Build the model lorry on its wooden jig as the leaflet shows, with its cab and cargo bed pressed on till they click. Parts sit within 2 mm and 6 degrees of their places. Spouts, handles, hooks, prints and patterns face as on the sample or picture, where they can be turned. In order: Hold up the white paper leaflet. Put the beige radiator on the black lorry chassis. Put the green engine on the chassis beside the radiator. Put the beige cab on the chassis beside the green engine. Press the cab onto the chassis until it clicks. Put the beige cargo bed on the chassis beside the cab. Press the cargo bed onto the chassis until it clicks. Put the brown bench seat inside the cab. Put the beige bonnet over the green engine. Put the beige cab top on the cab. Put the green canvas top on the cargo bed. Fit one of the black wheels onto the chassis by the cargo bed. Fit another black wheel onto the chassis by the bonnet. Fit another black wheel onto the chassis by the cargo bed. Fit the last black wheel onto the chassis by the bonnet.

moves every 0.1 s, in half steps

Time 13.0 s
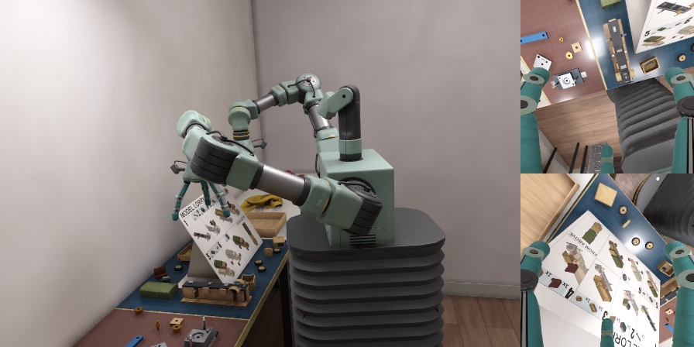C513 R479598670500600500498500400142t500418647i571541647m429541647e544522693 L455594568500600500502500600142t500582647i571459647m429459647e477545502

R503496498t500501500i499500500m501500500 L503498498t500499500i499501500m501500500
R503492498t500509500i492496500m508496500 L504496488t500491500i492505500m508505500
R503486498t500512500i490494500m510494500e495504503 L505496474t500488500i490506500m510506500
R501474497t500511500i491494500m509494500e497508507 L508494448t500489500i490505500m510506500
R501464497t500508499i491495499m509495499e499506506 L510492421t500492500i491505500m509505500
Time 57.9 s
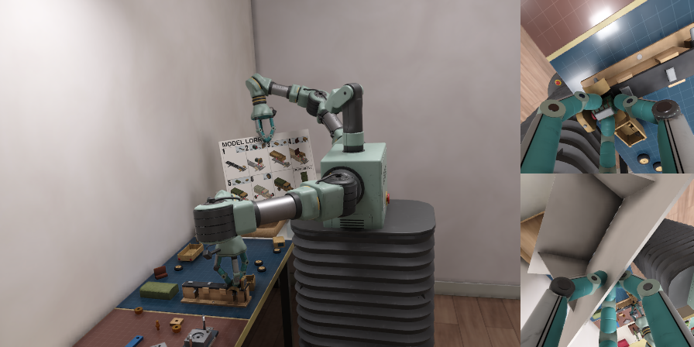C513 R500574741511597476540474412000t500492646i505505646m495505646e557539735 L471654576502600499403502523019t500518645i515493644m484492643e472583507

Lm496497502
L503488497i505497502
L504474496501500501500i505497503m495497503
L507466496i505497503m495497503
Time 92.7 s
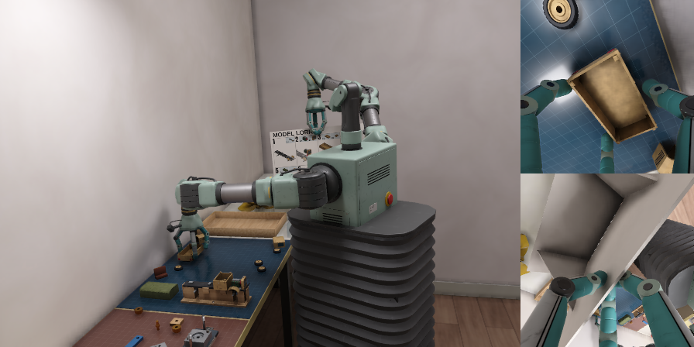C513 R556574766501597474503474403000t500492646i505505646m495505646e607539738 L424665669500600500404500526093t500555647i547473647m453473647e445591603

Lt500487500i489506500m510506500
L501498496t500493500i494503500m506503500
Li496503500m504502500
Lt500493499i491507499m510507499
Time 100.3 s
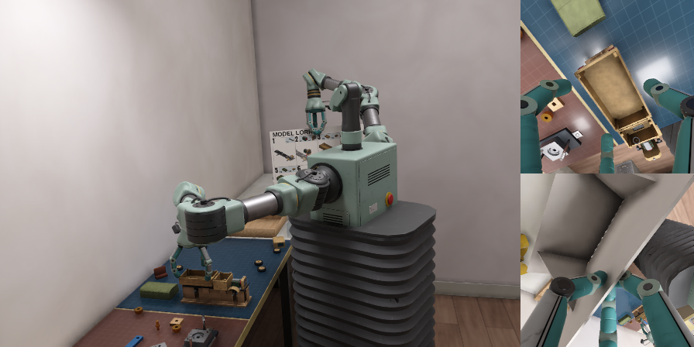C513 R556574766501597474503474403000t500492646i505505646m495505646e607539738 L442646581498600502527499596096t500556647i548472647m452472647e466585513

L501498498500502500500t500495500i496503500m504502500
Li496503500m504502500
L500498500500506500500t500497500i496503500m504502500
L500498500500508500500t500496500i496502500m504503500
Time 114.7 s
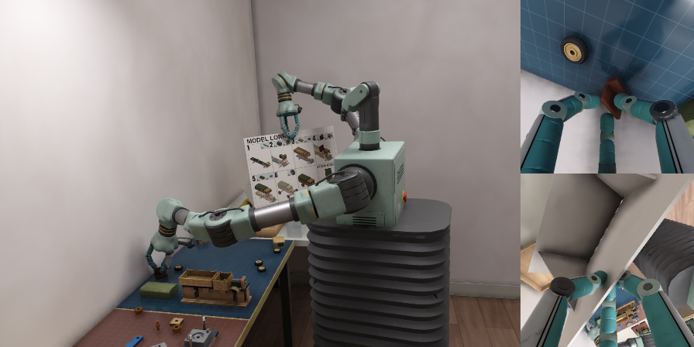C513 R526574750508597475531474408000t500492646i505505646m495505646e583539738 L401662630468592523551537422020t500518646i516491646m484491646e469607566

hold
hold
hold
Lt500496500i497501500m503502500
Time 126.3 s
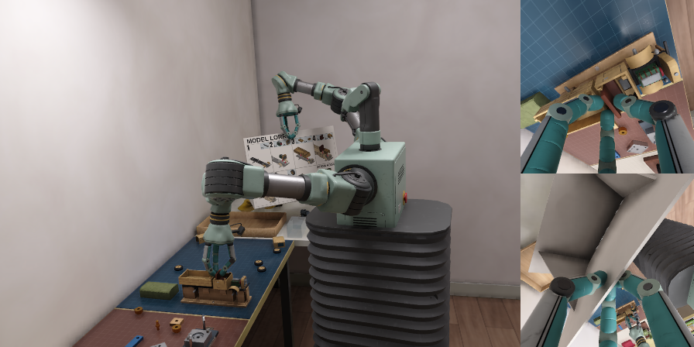C513 R526574750508597476531474408000t500492646i505505646m495505646e583539737 L458646581486598489596510473014t500517646i512492648m489493647e478562523

L501474498i506496503
L502468497i501501499
L502466497t500501500i498503497
L502466497i497503497
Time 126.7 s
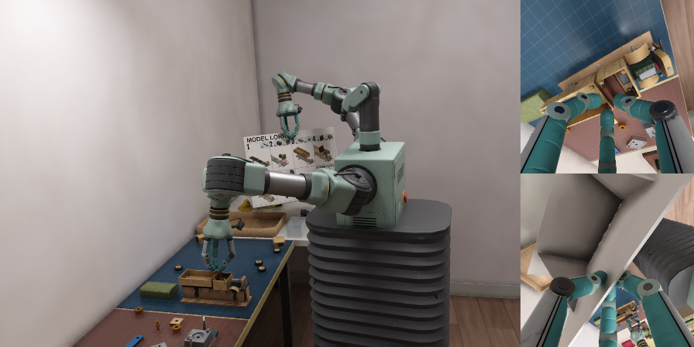C513 R526574750508597476531474408000t500492646i505505646m495505646e583539737 L458642581486598489596510473015t500518646i514492648m489493647e479560523

L502474497
Li499501500
hold
hold
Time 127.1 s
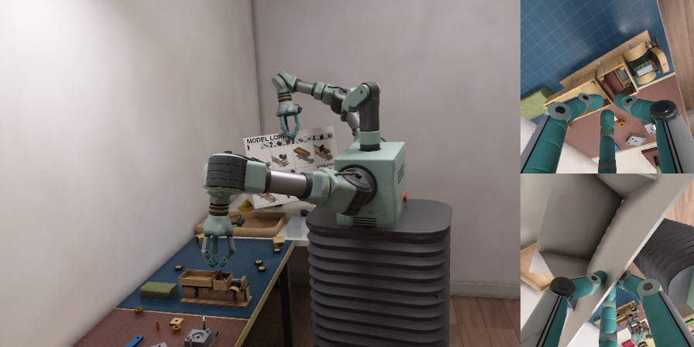C513 R526574750508597475531474408000t500492646i505505646m495505646e583539737 L458640581486598489596510473014t500518646i512493647m489493647e480558522

hold
L501504496508500493500t500497500i495502499m504503499
L501510493514500485500t500496500i495503499m505503499
L500514490518500481500i495503500m505503500
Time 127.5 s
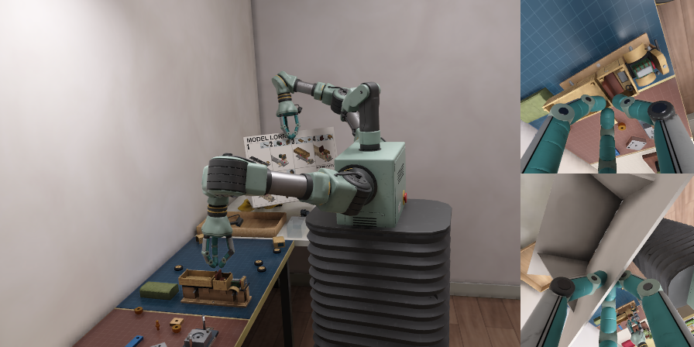C513 R526574750508597475531474408000t500492646i505505646m495505646e583539737 L458641581491599493596507473006t500515646i508495646m492496646e480559521

L501516488516500479500t500496500i496503500m504502500
L500514490513500483500t500496500i496502500m504502500
L501512493t500496500
L501512496506500495500t500496500i496501499
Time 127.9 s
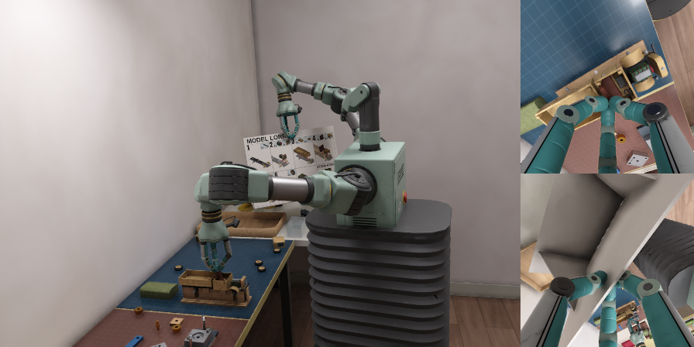C513 R526574750508597476531474408000t500492646i505505646m495505646e583539737 L458643580499600499596500473001t500511646i507497648m494497648e481564517

L502512497t500496500
L502512497t500495500
L500514497t500495500i497501499
L500518497t500498499i495502498m505502498
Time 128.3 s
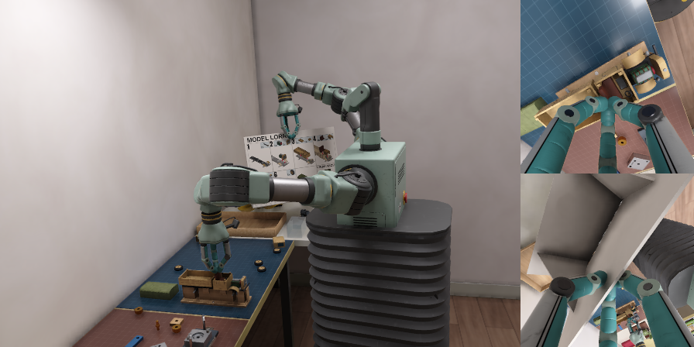C513 R526574750508597475531474408000t500492646i505505646m495505646e583539737 L458644580499600501596501473000t500509648i506497647m494497647e481565516

L498520496t500496497i493504496m507503496
Lt500495497
L501518496m507502497
L502508494
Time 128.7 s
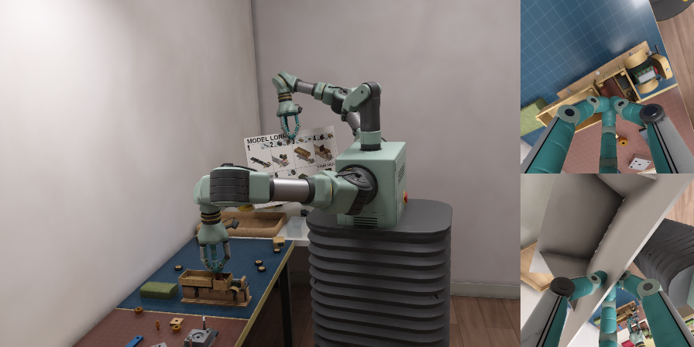C513 R526574750508597475531474408000t500492646i505505646m495505646e583539737 L458644580499600501596501473000t500510647i506499646m494499646e481565516

L502498494i494502498
L504484495t500495498m506502498
L504472495i494502497
L502470497
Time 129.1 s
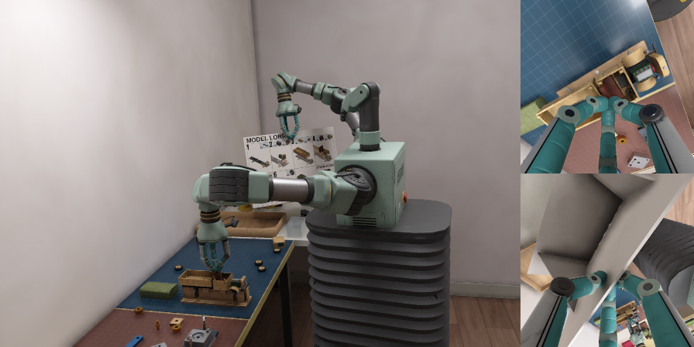C513 R526574750509597476531474408000t500492646i505505646m495505646e583539737 L458642580500600500596500473000t500509647i506497647m494498648e482564516

hold
L504488498i494503497
hold
Li495503497m506503497
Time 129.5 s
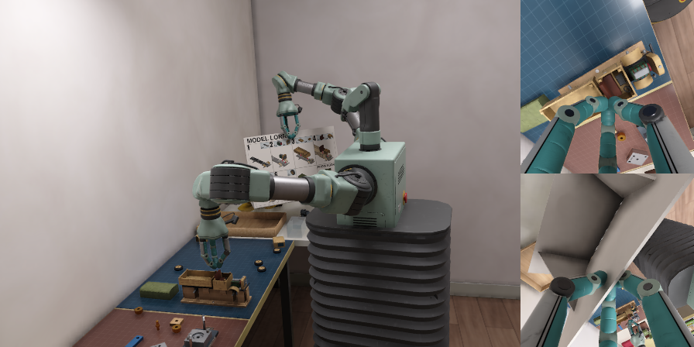C513 R526574750508597476531474408000t500492646i505505646m495505646e583539737 L458640580500600500596500473000t500509647i506497647m494498648e482563516

hold
hold
hold
L502480497t500498498i497502497m503502497
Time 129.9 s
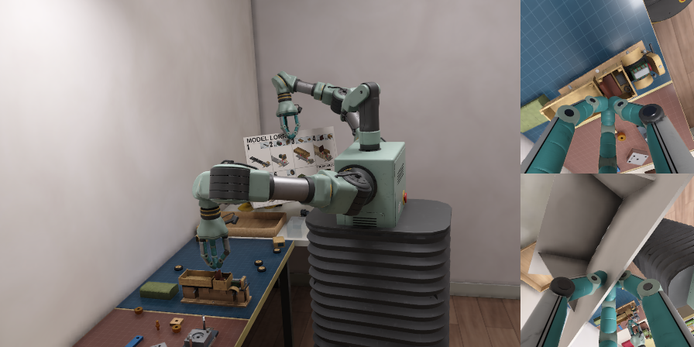C513 R526574750508597476531474408000t500492646i505505646m495505646e583539737 L458640580500600500596500473000t500509647i506497647m494498648e482563516

L502464497t500506499i506497499m494496499
L502454497t500514499i516491499m484491499
L502456497t500517500i519489500m481489500
L501468498t500513500i514491500
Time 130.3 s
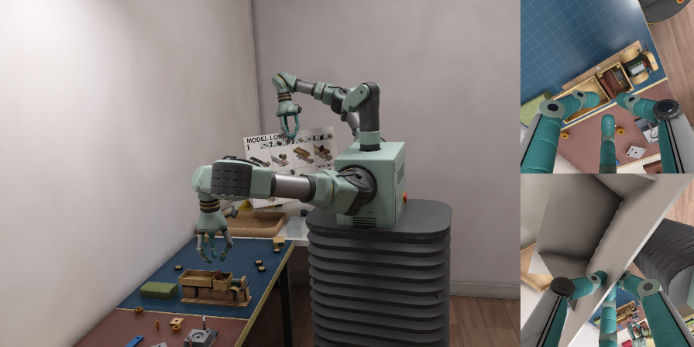C513 R526574750508597476531474408000t500492646i505505646m495505646e583539737 L458634580500600500596500473031t500524646i521489646m479489646e483560515

Lm493495500
L501492498i502498500
hold
hold
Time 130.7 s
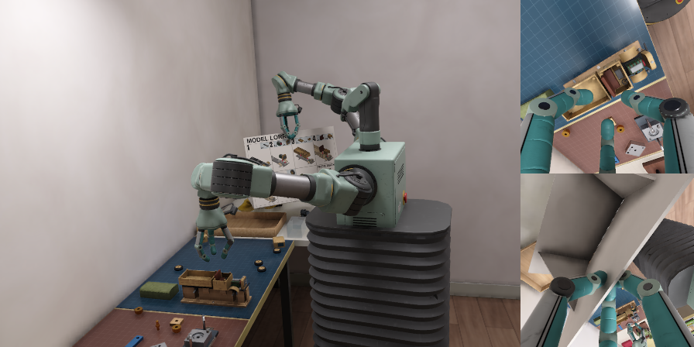C513 R526574750508597475531474408000t500492646i505505646m495505646e583539737 L458633580500600500596500473040t500528646i525486646m475486646e484559515

B500500499
Li499500500m501500500 B503501491
B508502477
B514503460
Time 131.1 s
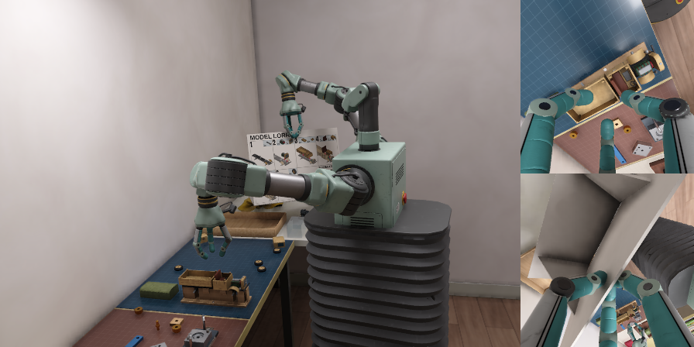C513 R531573752507597475527474407000t500492646i505505646m495505646e585539738 L455633586500600501595501469039t500528646i524486646m476486646e479559519

B519504447
B522504437
B524504432
B524504431
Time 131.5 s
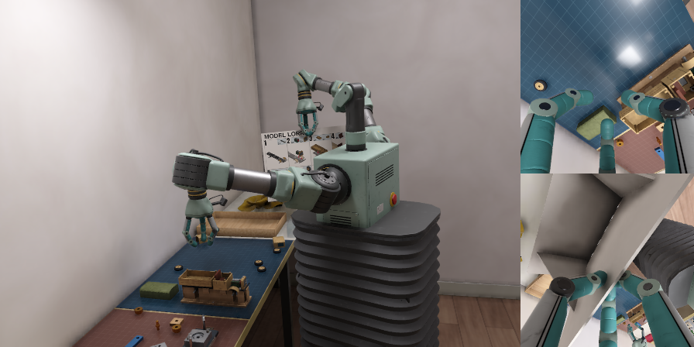C513 R549574764503597474508474404000t500492646i505505646m495505646e600539738 L443633615500600500587500451039t500528646i524486646m476486646e456559542

L506494496500500500500 B523505435
L504496495 B520504443
B515503455
B510502471
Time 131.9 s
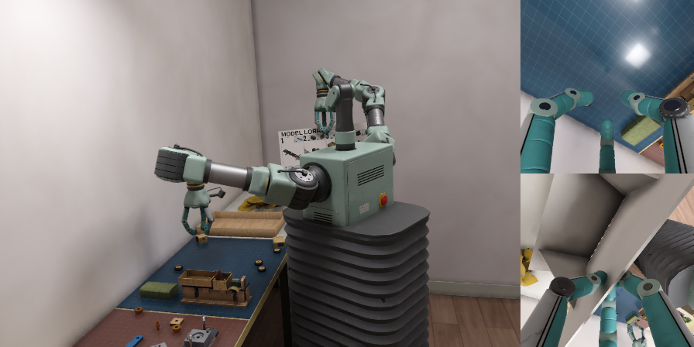C513 R567574770498597474493474404000t500492646i505505646m495505646e614539736 L438633639500600500578500438039t500528646i524486646m476486646e438559567

B504501487
hold
hold
hold
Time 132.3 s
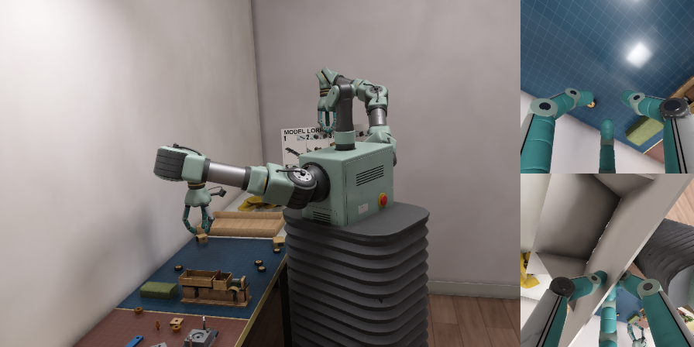C513 R569573769498597474492474404000t500492646i505505646m495505646e616539735 L439633640500600500578500437039t500528646i524486646m476486646e436559571

hold
hold
hold
hold
